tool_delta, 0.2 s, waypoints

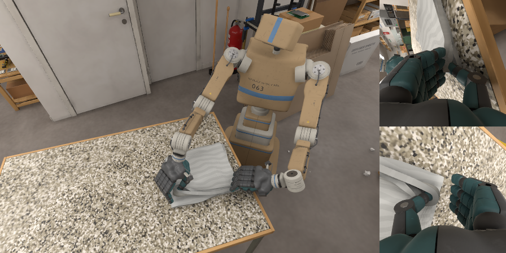R -108 979 483, -20 88 -42, -81 -39 -44, 41, tips 0 -36 180, 43 31 183, 14 31 183, -14 31 183, -43 31 183. L 202 996 534, -81 52 27, 48 86 -18, 1, tips 0 24 179, 43 -3 183, 14 -3 183, -14 -3 183, -43 -3 183. Camera 1049, -2 74 68, 100 3 0

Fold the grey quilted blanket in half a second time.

R496503499500498517500t500500500i500500500m500501500r500500500l500500500 L500500500500500500499t500498499i500501499m500501499r500501499l500501499
